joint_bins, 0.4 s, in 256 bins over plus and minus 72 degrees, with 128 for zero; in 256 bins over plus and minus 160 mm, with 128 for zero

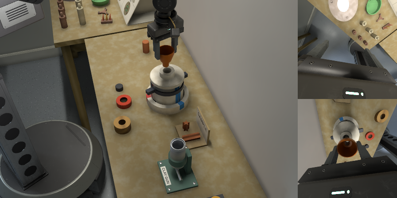R joints -35 116 12 119 -58 7 52, 377 -504 992, 0 1 -100, -98 18 0, 56. L joints -37 133 34 119 -63 22 150, 442 396 1101, 0 0 -100, 0 -100 0, 110. Torso joints 784. Base. Camera -279 -1209 1745, 44 55 -71, 75 -66 -4

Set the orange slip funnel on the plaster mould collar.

123 129 129 127 131 126 128 124 128 128 128 128 128 128 127 255 128 128 128 128
